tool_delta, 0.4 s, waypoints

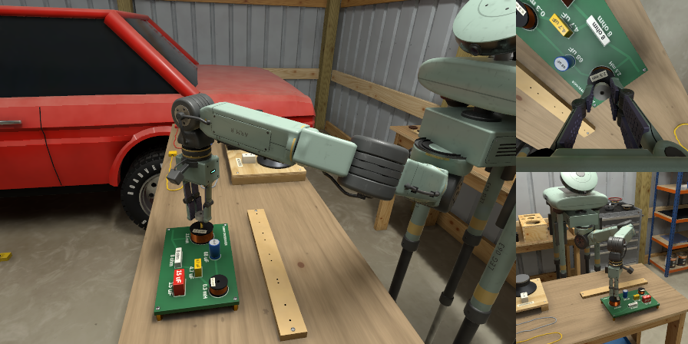R -127 409 612, 0 100 0, -87 0 50, 26. Base. Camera 512, 1 44 90, 100 -3 0

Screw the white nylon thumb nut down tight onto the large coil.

R501499505500500500492 B500500500
